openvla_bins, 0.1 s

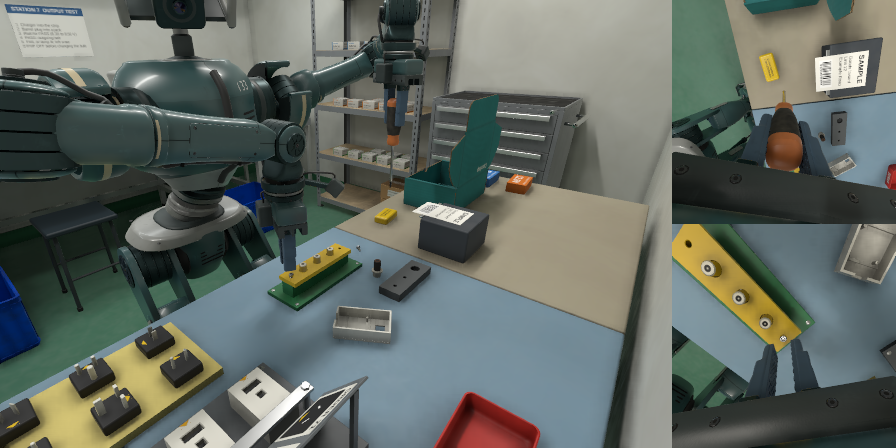R -84 63 640, 0 90 43, 34 41 -85, 17. L 129 -232 806, 0 90 43, 49 37 -79, 29. Base. Camera 413, -1 -90 -43

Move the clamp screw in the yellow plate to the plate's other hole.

128 132 130 128 128 128 40 128 128 128 128 128 128 0 128 128 128
